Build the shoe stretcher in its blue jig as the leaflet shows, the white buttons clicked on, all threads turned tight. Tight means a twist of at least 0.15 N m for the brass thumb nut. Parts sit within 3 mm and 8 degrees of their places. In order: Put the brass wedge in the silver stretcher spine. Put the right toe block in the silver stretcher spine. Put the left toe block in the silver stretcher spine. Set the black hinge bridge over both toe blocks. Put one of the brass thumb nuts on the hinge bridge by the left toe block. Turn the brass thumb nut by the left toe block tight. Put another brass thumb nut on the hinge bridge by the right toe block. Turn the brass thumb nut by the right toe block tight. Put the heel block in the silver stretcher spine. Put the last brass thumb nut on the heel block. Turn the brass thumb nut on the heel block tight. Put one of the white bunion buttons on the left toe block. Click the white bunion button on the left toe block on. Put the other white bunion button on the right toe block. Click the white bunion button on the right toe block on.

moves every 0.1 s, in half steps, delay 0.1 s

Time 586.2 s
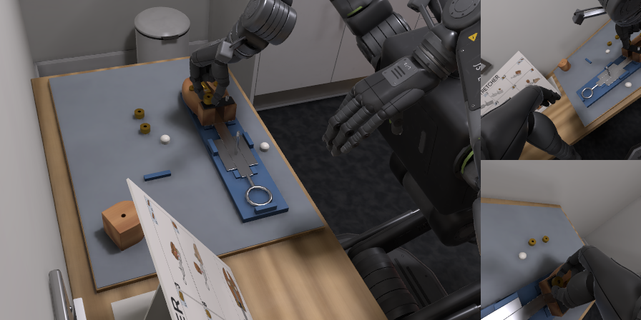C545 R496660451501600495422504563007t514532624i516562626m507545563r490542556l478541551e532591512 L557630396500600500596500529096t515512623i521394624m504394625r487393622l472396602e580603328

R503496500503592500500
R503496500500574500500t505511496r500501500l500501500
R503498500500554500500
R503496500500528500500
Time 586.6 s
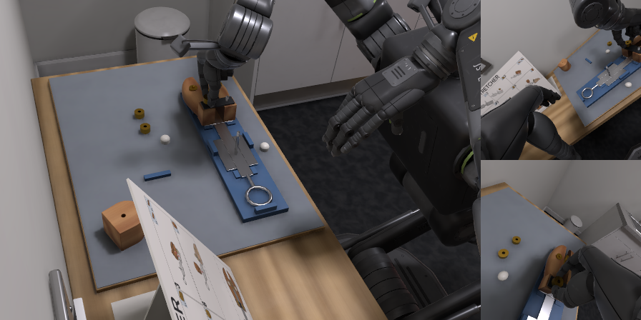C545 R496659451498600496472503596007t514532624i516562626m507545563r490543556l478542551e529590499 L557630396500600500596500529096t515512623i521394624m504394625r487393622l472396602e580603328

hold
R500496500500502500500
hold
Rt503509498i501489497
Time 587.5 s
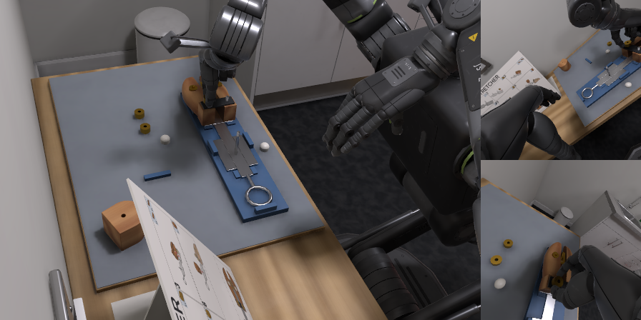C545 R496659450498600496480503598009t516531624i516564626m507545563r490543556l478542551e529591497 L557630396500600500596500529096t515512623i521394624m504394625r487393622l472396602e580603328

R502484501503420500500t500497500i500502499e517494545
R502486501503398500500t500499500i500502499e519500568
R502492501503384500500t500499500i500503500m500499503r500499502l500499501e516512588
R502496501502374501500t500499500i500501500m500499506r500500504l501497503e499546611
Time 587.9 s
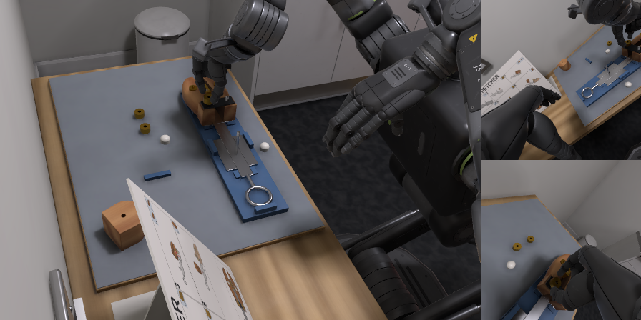C545 R496657450500600498432502573013t516528624i516567625m507545563r490543556l478542551e531590505 L557631396500600500596500529096t515512623i521394624m504394625r487393622l472396602e580604328

R502498501503372503500r500499504l501498506
R503502503502374501500m499500506r500497504l501499503
R502500501502372501500m500500502r500497504l500500502
R502498501500374500500m500500502r500499505l500500502e517582605
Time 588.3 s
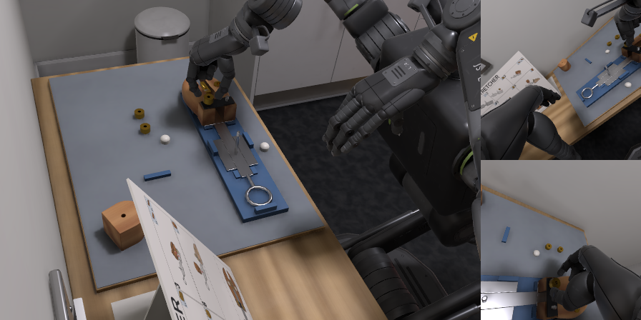C545 R496657450501600500400501499013t515528624i516567626m506544570r490540561l479540555e531599526 L557630396500600500596500529096t515512623i521394624m504394625r487393622l472396602e580604328

R502498501499380502500m500500502
R502498501497386500500r500500502l500500502
R502500501498390499500m500500502r500500501l500500502
R500498500498392499500m500500502e483568517
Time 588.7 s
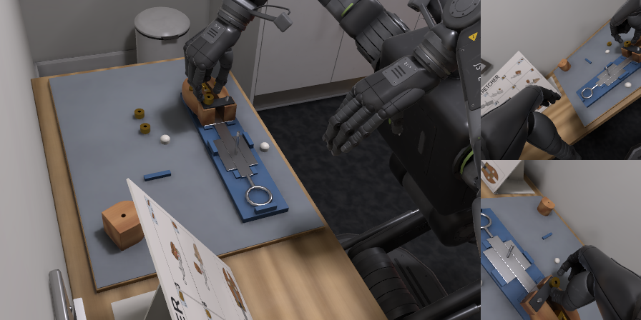C545 R497657451500600501429500429013t515528624i516567626m506544572r490540566l478540558e534614543 L557630396500600500596500529096t515512623i521394624m504394625r487393622l472396602e580604328

R501498498498392499500
R501500498498390499500
R501498498500384500500m500500501
R501498498500378500500
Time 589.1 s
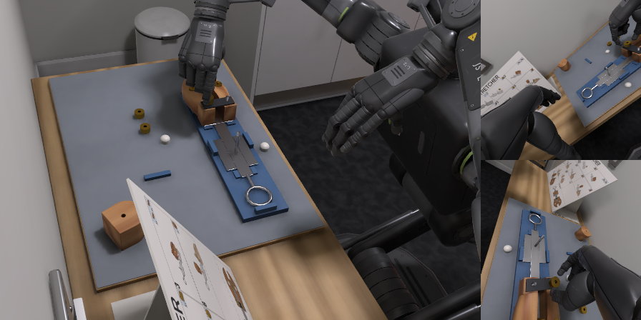C545 R496657451500600500492501400013t515528624i516567626m506544574r490540566l478540559e529625543 L556630396500600500596500529096t515512623i521394624m504394625r487393622l472396602e580604328

R501498498500372500500e441514420
R503500497500368500500
R504500498500368500500e444504395
R504502498500370500500
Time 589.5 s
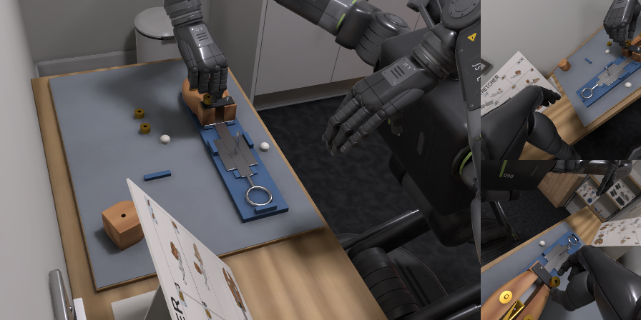C545 R496657451500600500568500426013t515528624i516567626m506544574r490540566l478540559e519628530 L556630396500600500596500529096t515512623i521394624m504394625r487393622l472396602e580604328

R503504500503382500500e463496397
R503506500503398500500e482464415
R503506500504412501500e503420430
R503506500502426501500e518402440 Le500502497
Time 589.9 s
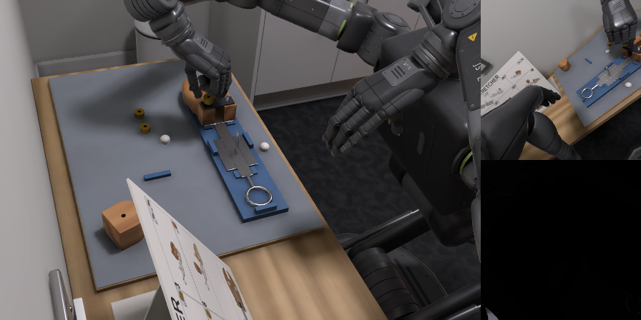C545 R496658450501600499600499491013t515528624i516567626m506544574r490540566l478540559e512627512 L556630396500600500596500529096t515512623i521394624m504394625r487393622l472396602e580603328

R502506501502436501500e523412447
R500504503502458501500e516446461
R500502503502478501500
hold
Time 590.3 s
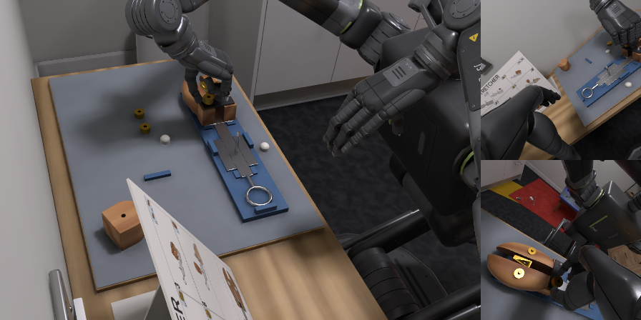C545 R496660450500600500596500527013t515528624i516567626m506544574r490540566l478540559e516611502 L557630396500600500596500529096t515512623i521394624m504394625r487393622l472396602e580603328

R502498501
hold
Rt500503501i500496500
R504498498i500495500
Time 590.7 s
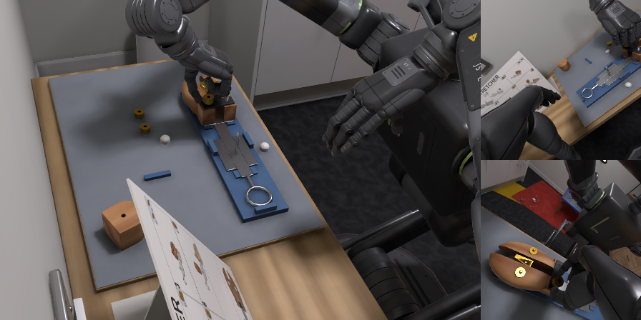C545 R496660451500600500596500528013t515528624i516567626m506544574r490540566l478540559e516611502 L557630396500600500596500529096t515512623i521394624m504394625r487393622l472396602e580604328

Rt500504500i500495500
Rt499506500i499499500
R502498501500506500500t500503499i500497499
R503498503500524500500t500506498i501493498m500500499r500500499
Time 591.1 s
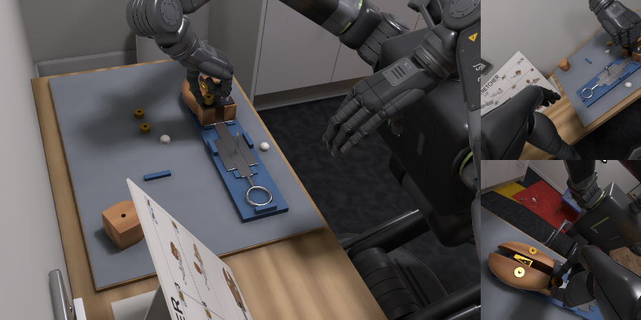C545 R496660450500600501596500528008t515531625i515564626m506544574r490540566l478540559e516611502 L557630396500600500596500529096t515512623i521394624m504394625r487393622l472396602e580604328

R504498501499546502500t501510497i502489497m500500497r500500497l501500498
R503498503499572502500t501512496i502488496
R502496501500592500500i501489497m500500497r500500497l501501497
R502496501498604499500m500500497r500500497
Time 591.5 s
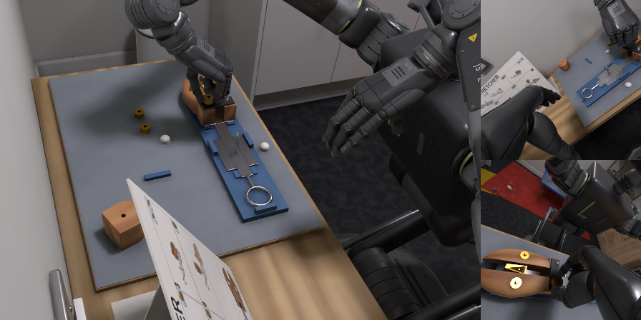C545 R497660450499600500600501495006t514531624i516561625m507544572r490540563l479540557e517611507 L557630396500600500596500529096t515512623i521394624m504394625r487393622l472396602e580604328

R502496501498608499500t503512497m500500497r500500497l500500498
R502496501499608502500m500500497r500500497l500500498
R502496501500608500500
R503496500500608500500m500500497r500501497l500501498
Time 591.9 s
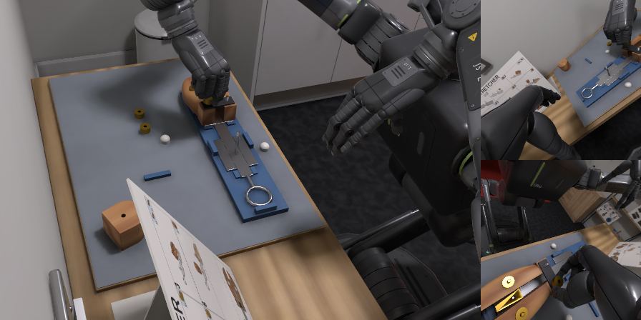C545 R496660450500600501573501432006t514532624i515561625m507544568r490540560l479540554e521613523 L557630396500600500596500529096t515512623i521394624m504394625r487393622l472396602e580604328

R502498501500608500500
R503496500502608501500m500500497l500501498
R503496500502608501500m500500497r499501499l500501498
R503496500502608501500
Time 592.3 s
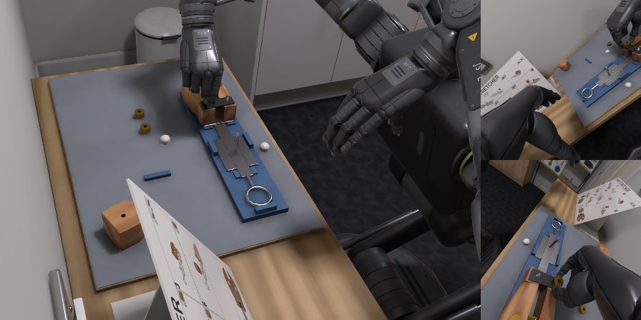C545 R496660451501600502512501401006t514532624i515562625m507544565r490541557l478542552e530612537 L557630396500600500596500529096t515512623i521394624m504394625r487393622l472396602e580604328

R503496500499608502500
R503496500499608502500m500501499r500501499
R503496500502608501500
R503496500502608501500
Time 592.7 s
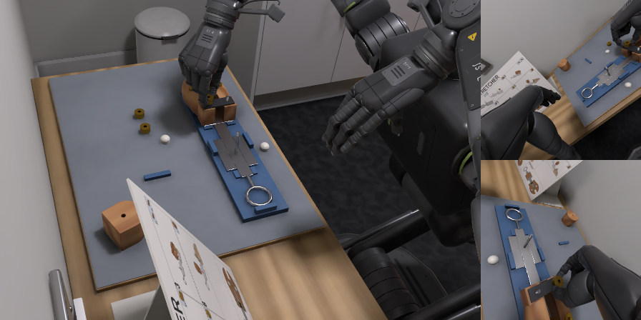C545 R497660451503600500445501416006t514532624i515562625m507545563r490542556l478542551e541603542 L557630396500600500596500529096t515512623i521394624m504394625r487393622l472396602e580604328

R503496500502610501500
R503496500502608501500
R501496498502608501500
R501496498502610501500t505511497r500501500
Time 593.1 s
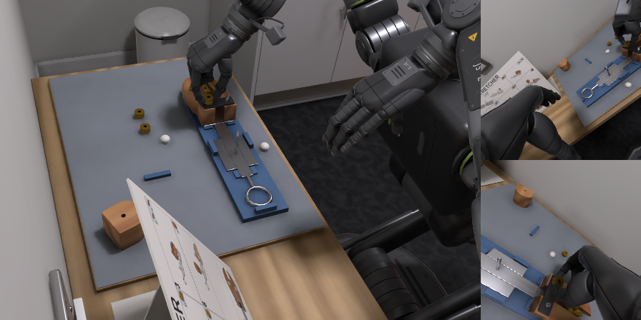C545 R497660451503600498404502471006t514533624i515562626m507545562r490542556l478542551e548586530 L557630396500600500596500529096t515512623i521394624m504394625r487393622l472396602e580604328

R501496498502610501500
R503496500503610500500
R503496500503608500500
R501496498503608500500
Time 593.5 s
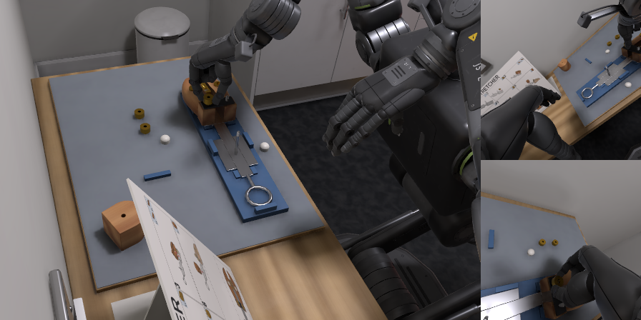C545 R497660451501600496409503541006t515532624i515562626m507545562r490543556l478542551e549577510 L557630396500600500596500529096t515512623i521394624m504394625r487393622l472396602e580604328

R501496498503608500500
R501496498503604500500
R503496500503592500500
R502496501503572500500
